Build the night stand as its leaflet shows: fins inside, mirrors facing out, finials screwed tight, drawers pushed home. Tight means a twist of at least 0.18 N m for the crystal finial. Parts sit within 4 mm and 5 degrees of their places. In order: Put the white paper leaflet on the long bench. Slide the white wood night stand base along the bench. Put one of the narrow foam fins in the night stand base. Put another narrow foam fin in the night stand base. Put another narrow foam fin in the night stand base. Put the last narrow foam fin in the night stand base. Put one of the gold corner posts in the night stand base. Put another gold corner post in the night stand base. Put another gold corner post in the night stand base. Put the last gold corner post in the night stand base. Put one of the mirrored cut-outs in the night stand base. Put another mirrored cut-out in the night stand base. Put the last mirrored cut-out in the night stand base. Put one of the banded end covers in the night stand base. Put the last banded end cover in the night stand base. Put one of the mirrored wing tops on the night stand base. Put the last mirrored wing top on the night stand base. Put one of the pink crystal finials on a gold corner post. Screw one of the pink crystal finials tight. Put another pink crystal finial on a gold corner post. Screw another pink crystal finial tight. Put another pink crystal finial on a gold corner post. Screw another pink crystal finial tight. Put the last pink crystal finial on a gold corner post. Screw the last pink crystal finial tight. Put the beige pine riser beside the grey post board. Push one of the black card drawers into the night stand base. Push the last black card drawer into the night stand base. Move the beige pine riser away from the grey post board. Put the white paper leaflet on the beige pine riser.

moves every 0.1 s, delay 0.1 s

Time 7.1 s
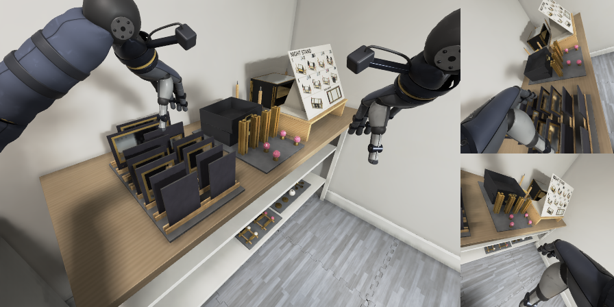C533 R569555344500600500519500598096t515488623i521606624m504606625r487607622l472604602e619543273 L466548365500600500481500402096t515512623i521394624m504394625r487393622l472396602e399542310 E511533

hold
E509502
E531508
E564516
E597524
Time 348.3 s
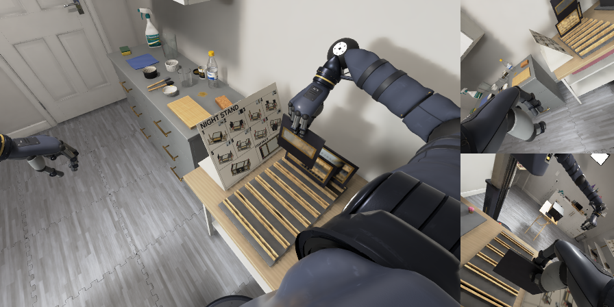C549 R554609365500600500423500437001t515537624i524553626m506553625r490542556l478541551e607570316 L385618336498600503434501425017t515469624i524437625m507437625r490460566l478461559e379563241 E465549

B453500501
B445500501
B439500501
B436500501
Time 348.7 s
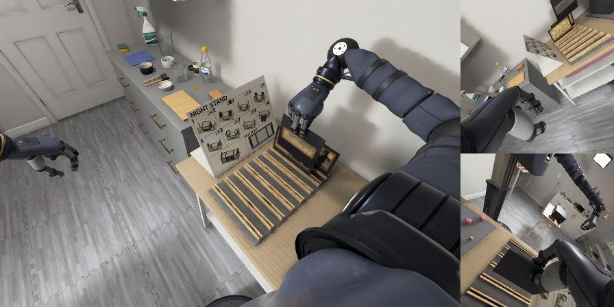C549 R554608365500600500423500437001t515537624i524553626m506553625r490542556l478541551e607570317 L385618337497600504434501425017t515469624i524437625m507437625r490460566l478461559e379563241 E465549

R500500500 B436500501
B438500500
B443500500
B451500500
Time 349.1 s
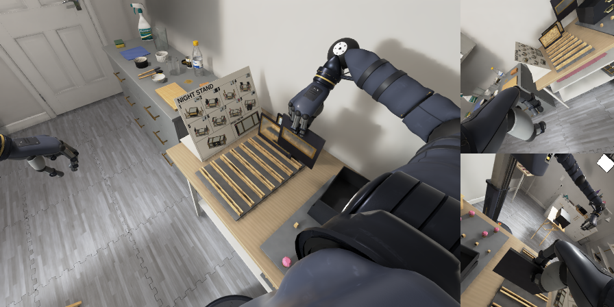C549 R554608366500600500423500437001t515537624i524553626m506553625r490542556l478541551e607570317 L385617337497600504434501425017t515469624i524437625m507437625r490460566l478461559e378563242 E465549

B461500501
B472500501
B485500500
B495500496
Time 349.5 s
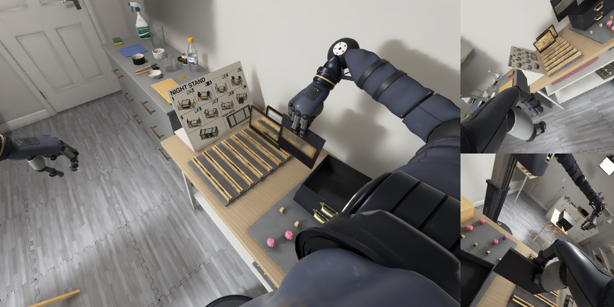C549 R553608366499600500423500437001t515537624i524553626m506553625r490542556l478541551e606570317 L385617337497600504434501425017t515469624i524437625m507437625r490460566l478461559e378563242 E465549

B500500485
B501500469
R502500500 L502500501 B501500453
L504498500 B500500442
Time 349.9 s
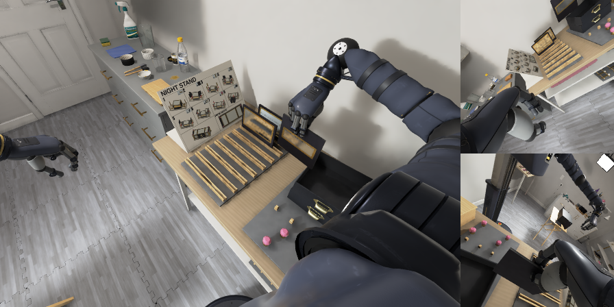C549 R554608365500600500423500437001t515537624i524553626m506553625r490542556l478541551e607570318 L385618336498600504434501425017t515469624i524437625m507437625r490460566l478461559e380563238 E465549

R504500499 L504498500 B500500434
R502500499 L502499501 B500500429
B500500428
B500500433
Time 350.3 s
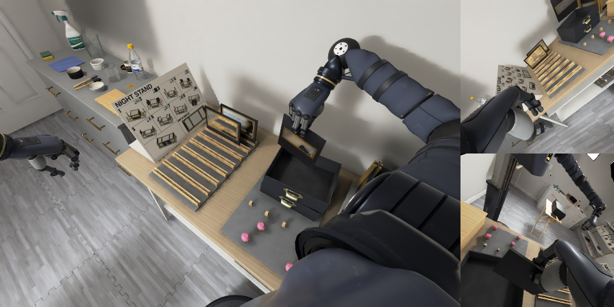C549 R554608365500600500423500437001t515537624i524553626m506553625r490542556l478541551e607571316 L385618337497600504434501425017t515469624i524437625m507437625r490460566l478461559e379563241 E465549

B500500441
B500500451
L499500498 B500500465
B500500481
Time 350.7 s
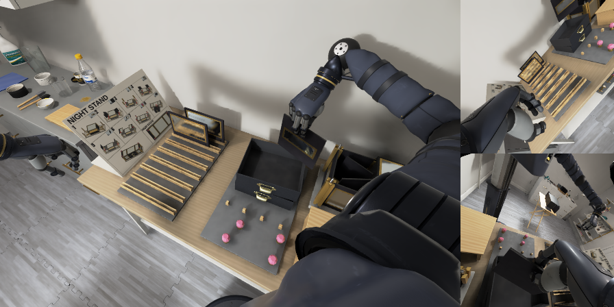C549 R554608365499600500423500437001t515537624i524553626m506553625r490542556l478541551e607571316 L385618337497600503434501425017t515469624i524437625m507437625r490460566l478461559e379563241 E465549

R497499500 L497500498
L497500498
hold
hold
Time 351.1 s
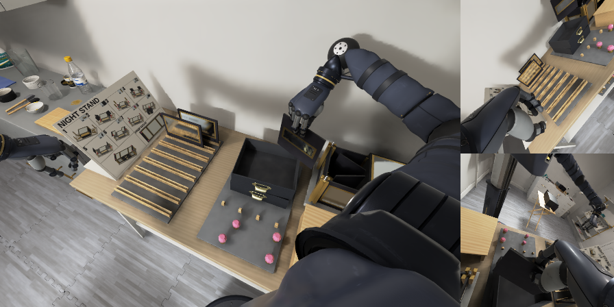C549 R554608365500600500423500437001t515537624i524553626m506553625r490542556l478541551e607570316 L385618336497600504434501425017t515469624i524437625m507437625r490460566l478461559e379563241 E465549

hold
E498500
E482496
E453488
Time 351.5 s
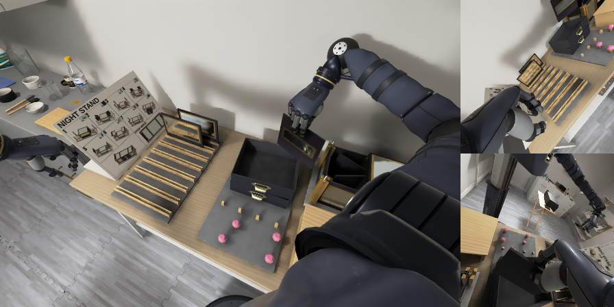C549 R551608366500600500424500435001t515537624i524553626m506553625r490542556l478541551e606570318 L383618334497600504436501424017t515469624i524437625m507437625r490460566l478461559e379563239 E464549

E418478
E389470
E375467
E377468
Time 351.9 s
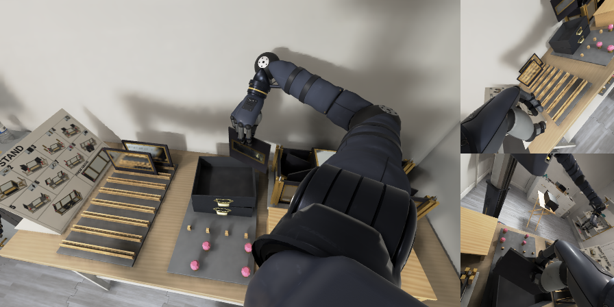C544 R504610375500600500449500414001t515537624i524553626m506553625r490542556l478541551e571572347 L355620289496600503464501407017t515469624i524437625m507437625r490460566l478461559e383565198 E444544

E397473
E431481
hold
hold
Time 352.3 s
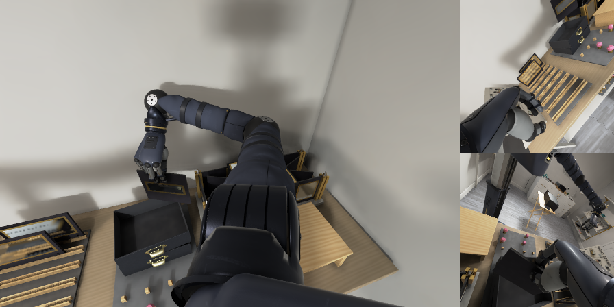C537 R443612362500600500490500401001t515537624i524553626m506553625r490542556l478541551e516574365 L344622222496600501507501400017t515469624i524437625m507437625r490460566l478461559e407567151 E420537

hold
hold
hold
hold
R503494501500505500500
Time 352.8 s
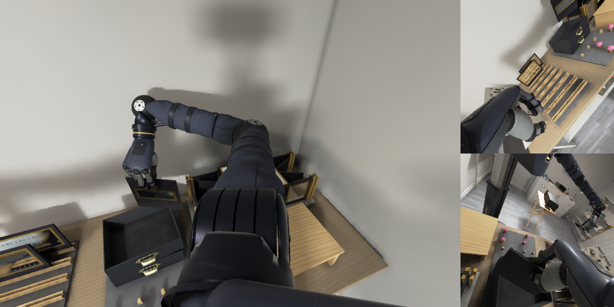C537 R441613361500600500491500400001t515537624i524553626m506553625r490542556l478541551e514574365 L344622220496600501508501400017t515469624i524437625m507437625r490460566l478461559e408567149 E419537

R506489503500511501500
R514485507500519501500e518522491
R523483512500526501500e526525487
R533484517500532501500e535525483
